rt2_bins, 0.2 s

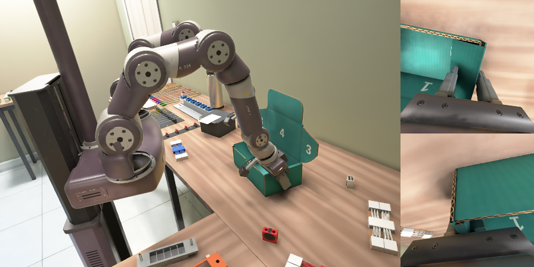R 509 -151 909, 43 5 -90, -15 99 -2, 15. L 476 56 947, 1 -8 -100, -14 99 -8, 41. Base. Camera 172 -792 1461, 12 89 -44, 97 -20 -13

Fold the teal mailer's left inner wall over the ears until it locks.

0 128 128 128 128 128 128 242 130 129 118 141 119 129 162 128 128 128
